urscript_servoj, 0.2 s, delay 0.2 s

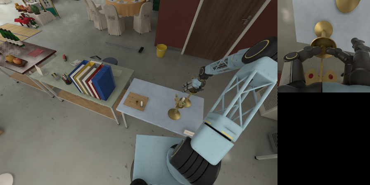R joints 40 56 21 94 -33 32 -82, 725 -303 251, 7 -2 -100, 14 99 -1, 12, tips 0 -20 158, 30 95 177, 0 16 160, -30 96 176. Torso joints 731. Base. Camera 13 208 1133, 59 4 -81, 7 -100 0
servoj([0.6948, 0.9755, 0.3742, 1.6389, -0.5684, 0.5640, -1.4348])
rq_move(234)
set_thumb([0.000, -0.020, 0.158])
set_index([0.030, 0.095, 0.177])
set_middle([0.000, 0.016, 0.160])
set_ring([-0.030, 0.096, 0.176])
set_torso([0.731])
set_base([0.000, 0.000, 0.0000])

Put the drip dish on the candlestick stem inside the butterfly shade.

servoj([0.6923, 0.9819, 0.3719, 1.6310, -0.5696, 0.5646, -1.4352])
rq_move(255)
set_thumb([0.000, -0.013, 0.155])
set_middle([0.000, 0.005, 0.155])
set_base([0.000, 0.000, 0.0002])
